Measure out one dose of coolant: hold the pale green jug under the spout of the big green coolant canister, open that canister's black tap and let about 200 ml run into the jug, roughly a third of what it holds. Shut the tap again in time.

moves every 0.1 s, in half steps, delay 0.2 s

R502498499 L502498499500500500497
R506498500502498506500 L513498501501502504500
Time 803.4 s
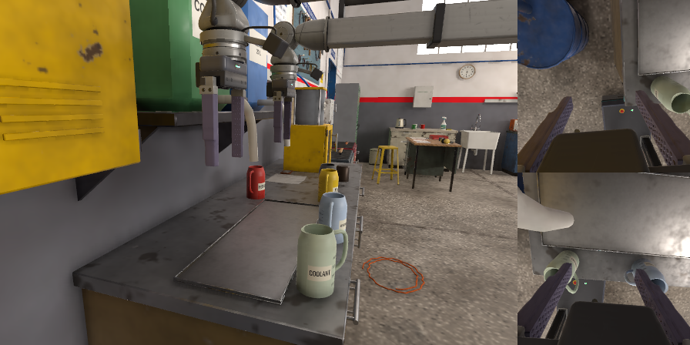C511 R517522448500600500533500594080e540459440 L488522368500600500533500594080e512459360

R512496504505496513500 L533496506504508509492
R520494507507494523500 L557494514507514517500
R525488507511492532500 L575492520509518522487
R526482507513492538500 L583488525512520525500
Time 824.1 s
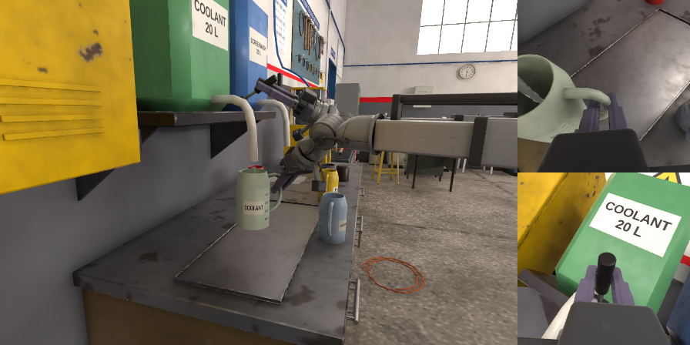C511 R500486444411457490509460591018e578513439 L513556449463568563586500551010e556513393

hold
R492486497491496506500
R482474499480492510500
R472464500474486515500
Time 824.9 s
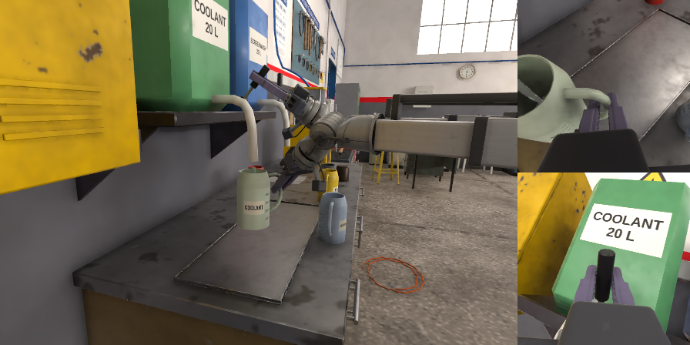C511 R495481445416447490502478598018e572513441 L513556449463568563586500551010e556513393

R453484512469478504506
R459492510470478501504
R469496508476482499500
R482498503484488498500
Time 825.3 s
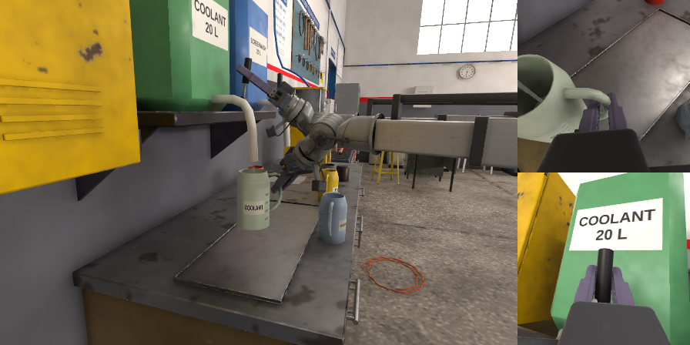C511 R487477448419442491490497599018e562513443 L513556449463568563586500551010e556513393

hold
hold
hold
hold
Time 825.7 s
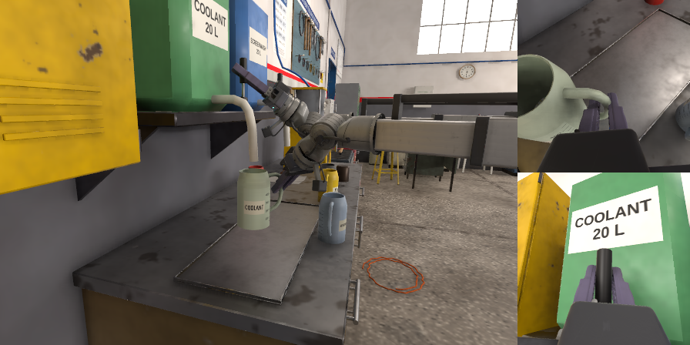C511 R485477448419442489483505599018e558513445 L514556449463568563586500551010e556513393

hold
R499500498500500500500
hold
hold
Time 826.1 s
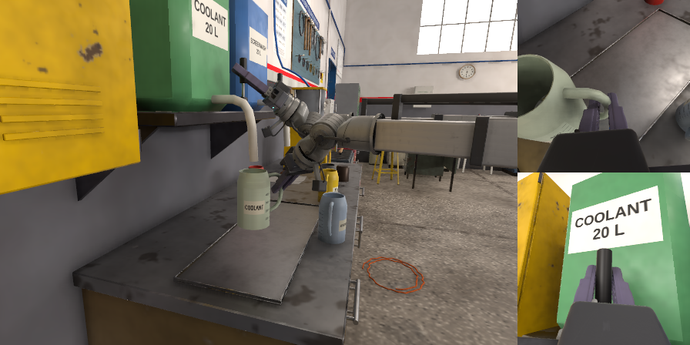C511 R485477448419442489483505599018e558513445 L513556449463568563586500551010e556513393

hold
R499498498500500500500 L499498498
hold
hold
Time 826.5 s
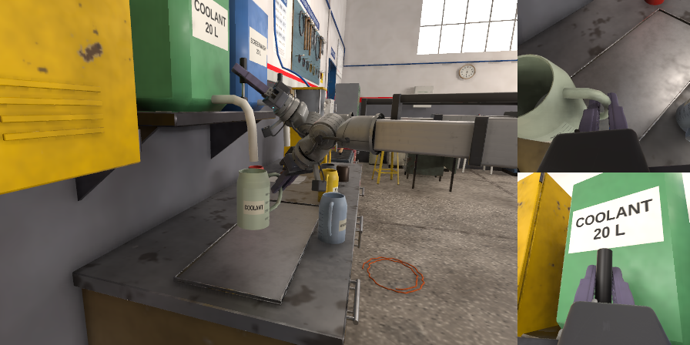C511 R485477448419442489483504599018e558513445 L513556449463568563586500551010e556513393

hold
R500498500497500499518
hold
hold
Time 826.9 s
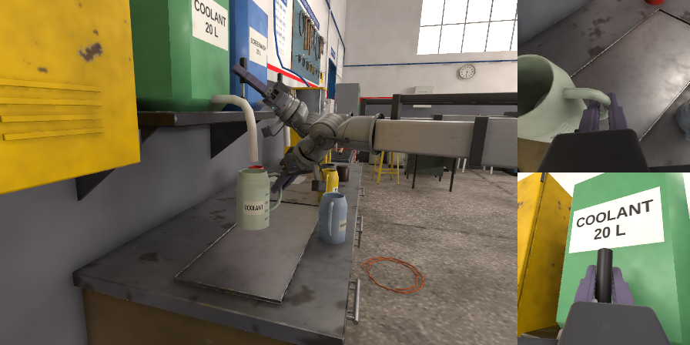C511 R485477448420442488483503599018e558513445 L513556449463568563586500551010e556513393

hold
R503496497
hold
R506498498499500498517 L507496495
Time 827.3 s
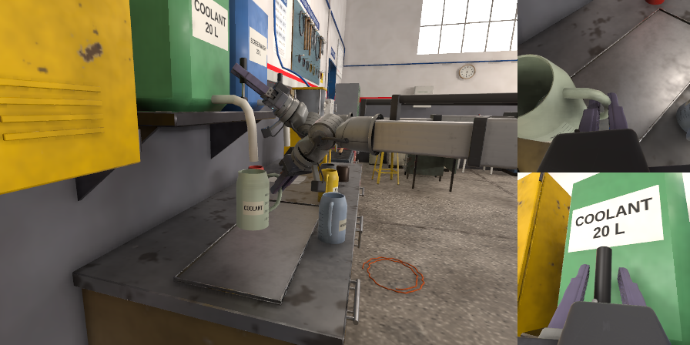C511 R485477448419442489483504599036e559513445 L513556449463568563586499551010e556513393

R514512503496502491500 L517496483500504500500
R531530507499504481512 L532496468500508500500
R553552504505506470500 L550496452499512503500
R569568500509506464505 L563496442499514503500
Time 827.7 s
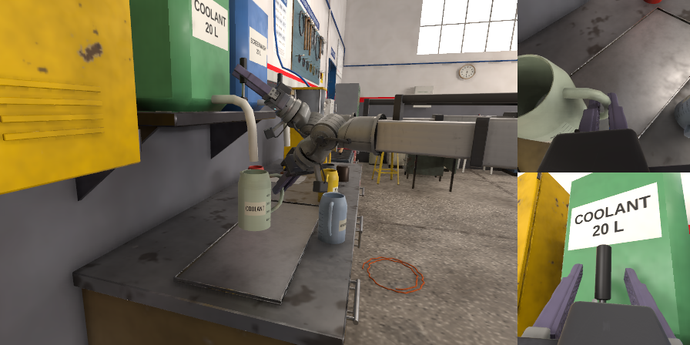C511 R486479449417445490484506599056e560513444 L515556447464568564587499550010e557513392

R577578497508508460500 L565496437498514501500
R576582496507508458505 L564496438500514500500
R572584493505508459500 L562496441500514500500
R572586491505508459505 L562498439499516503500
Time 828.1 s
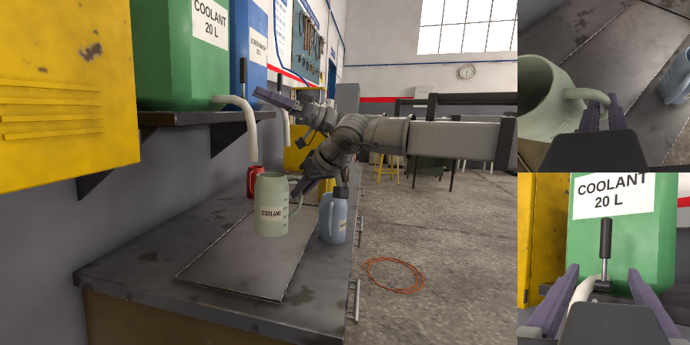C511 R500493449406468492490504599066e579513443 L527556436470568567591499541010e565513381

R574588490505508459500 L560498439499516503500
R573588488503508458506 L561498441498514501500
R574588486503510458500 L559498442500512500500
R572586486501510461500 L557498443500514500500
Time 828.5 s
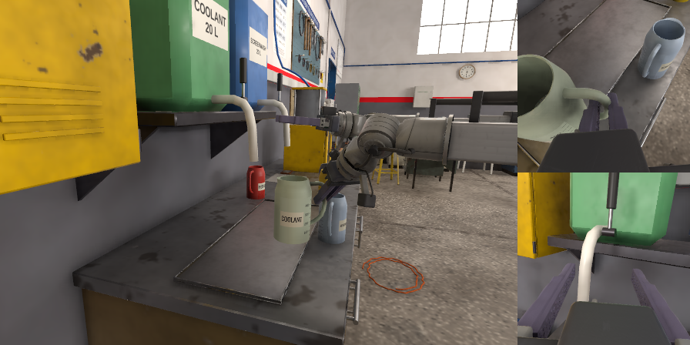C511 R515510448400495497497502600076e597513438 L539556424477568570595500531010e574513368

R564572487501508465500 L546498454501512502500
R548554490500506474500 L533498465499508503500
R526532494500504485500 L519498482
hold
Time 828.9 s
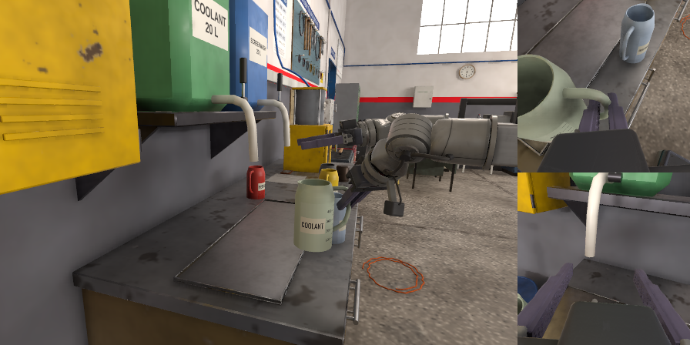C511 R528525445402520503503501600078e610513432 L550556414483568571597499523010e581513357

R500502500499500498500
hold
hold
R501504497 L502502499
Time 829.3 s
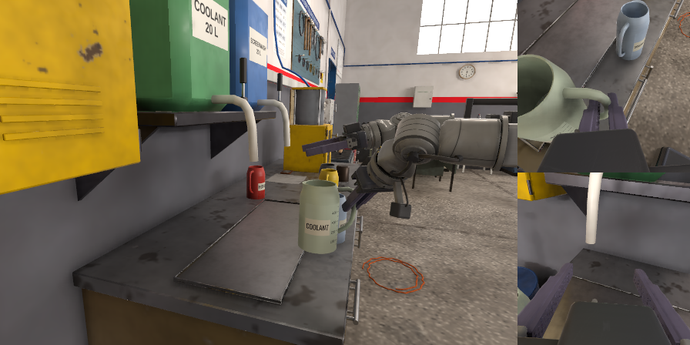C511 R530528445403524504504501600078e613513430 L551556413484568571597500522010e583513355

R501514497e500516500 L502514499e499516498
R501530497e500532500 L499530498e499532498
R500546500e498542501 L499544498e498542501
R500558500e498548501 L499556498e497548503
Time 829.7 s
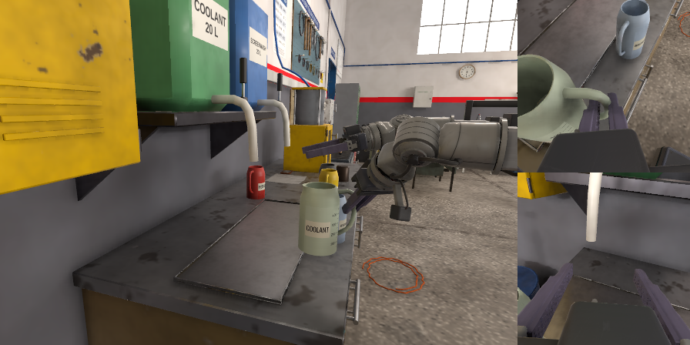C511 R530530445403524504504501600078e613514430 L552558413484568571597500522010e583514355

R500558500e498548501 L500558500e498548505
R502554499e498548501 L500554500e499548503
R502550499e500548500 L502550499e500548500
R500548500e500548500 L502548499e499548498
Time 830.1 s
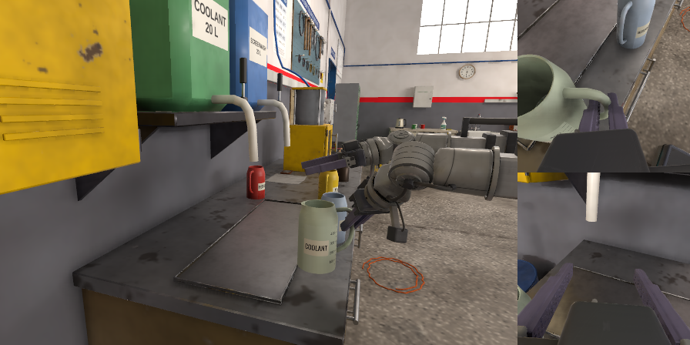C511 R530541445403526504504501600078e613524430 L551569413484570570597500523010e583524356

R500550500e498548501 L501550497e499548498
R499546498e500548500 L499546498e499548498
R501534497e502544499 L499534498e500544494
Re502524499 L500516500e500524496
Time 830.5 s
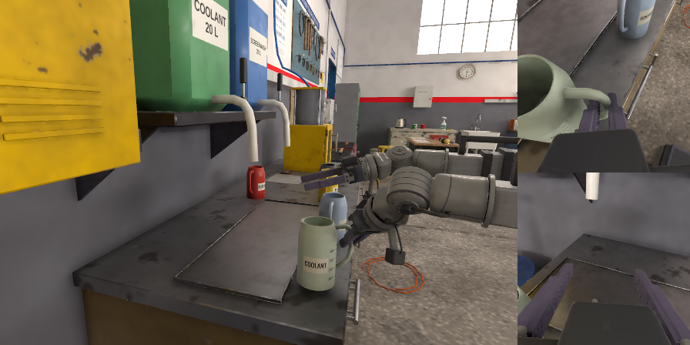C511 R530551445403526504504501600078e613534430 L551578413484569570597500522010e583534356

R502502499 Le499506498
hold
hold
hold
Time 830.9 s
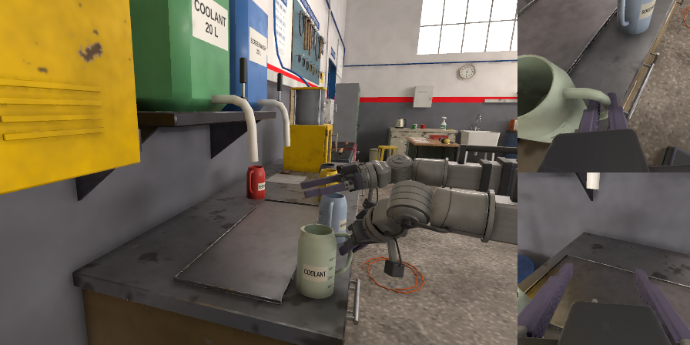C511 R530554445403524504504501600078e613539430 L551582413484568571597500523010e583539355

L500500500500500500521
hold
hold
hold
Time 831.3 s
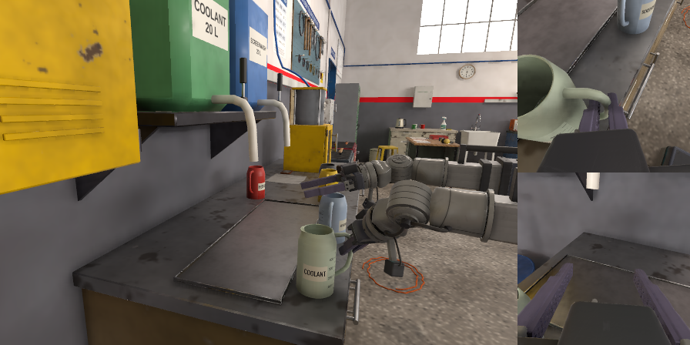C511 R530554445403524504504501600078e613539430 L551582413484568571597500523010e583539355

hold
hold
hold
hold
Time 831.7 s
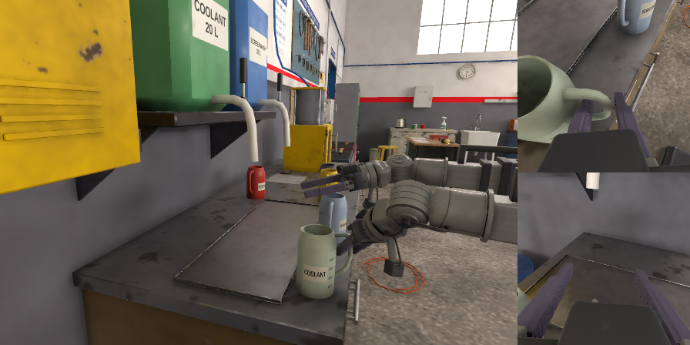C511 R530554445403524504504501600078e613539430 L551582413484568571597500523030e583539355

L502496488502500499500
L507492469504500500500
L510486444509500501500
L511480420512500504500
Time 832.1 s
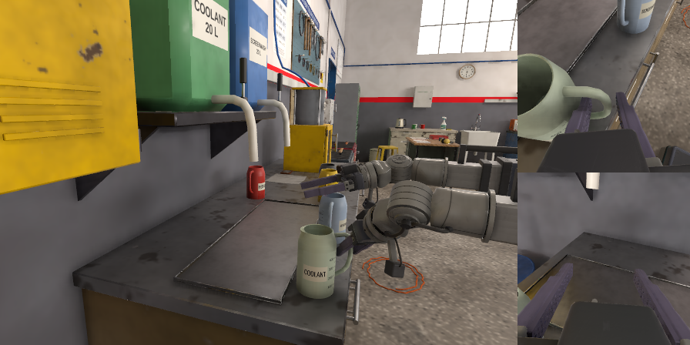C511 R530554445403524504504501600078e613539430 L552582412484568572597500523031e583539355

L506476407514500503500
L497472400517500504500
L488472406517500504520
L486474422514500503500
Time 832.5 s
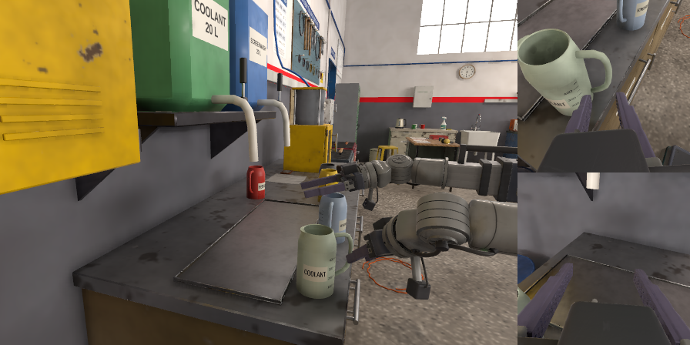C511 R530554445403524504504501600078e613539430 L553578395483562577597499523031e587539340

L488482449510500503500
L494492474
hold
hold
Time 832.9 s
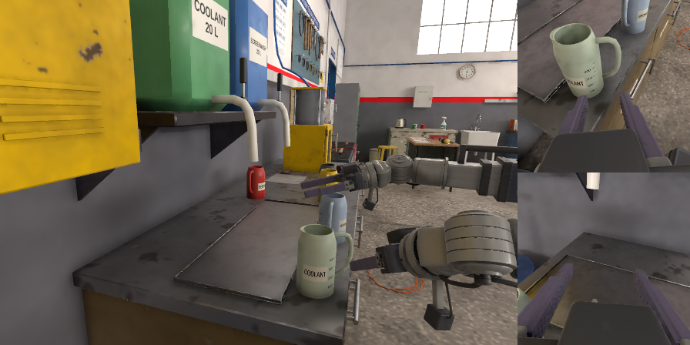C511 R530554445403524504504501600078e613539430 L551573381481555582597500522045e587539325

hold
hold
L500498500
hold
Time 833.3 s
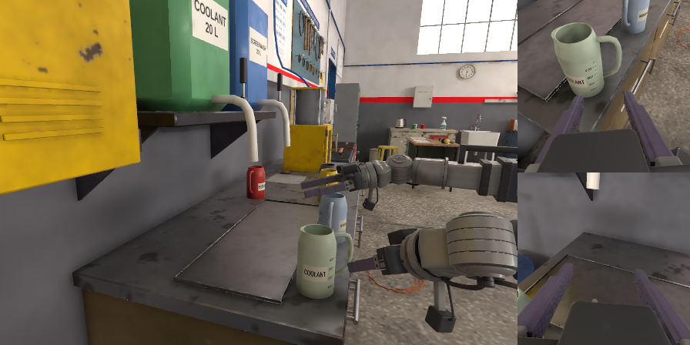C511 R530554445403524504504501600078e613539430 L551573381481555582597500522051e587539324

hold
hold
hold
hold
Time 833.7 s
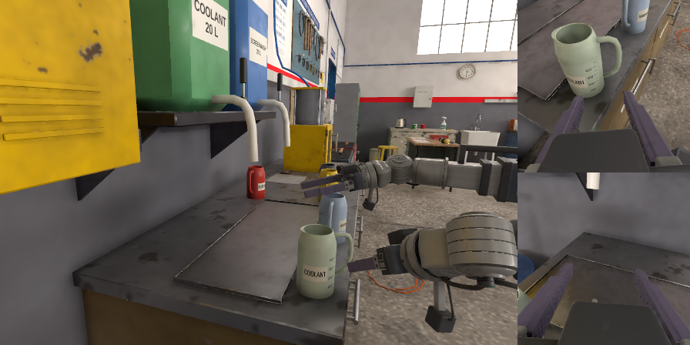C511 R530554445403524504504501600078e613539430 L551573381481554582597500522051e587539324

hold
hold
hold
hold
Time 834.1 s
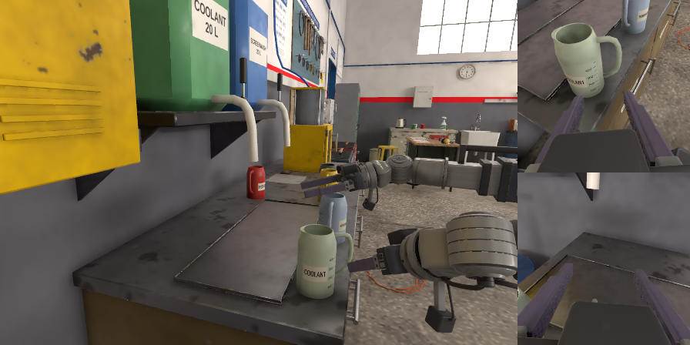C511 R530554445403524504504501600078e613539430 L551573381481554582597500522051e587539324

hold
hold
hold
hold
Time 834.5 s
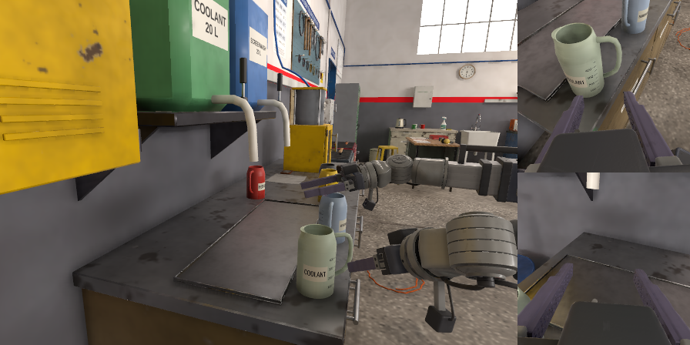C511 R530554445403524504504501600078e613539430 L551573381481554582597500522051e587539324

hold
hold
hold
hold
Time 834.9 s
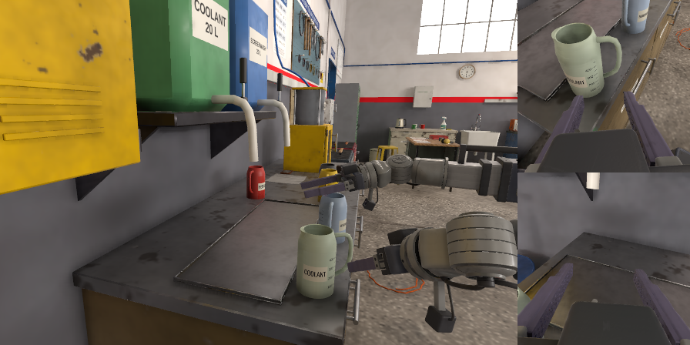C511 R530554445403524504504501600078e613539430 L551573381481554582597500522051e587539324

done
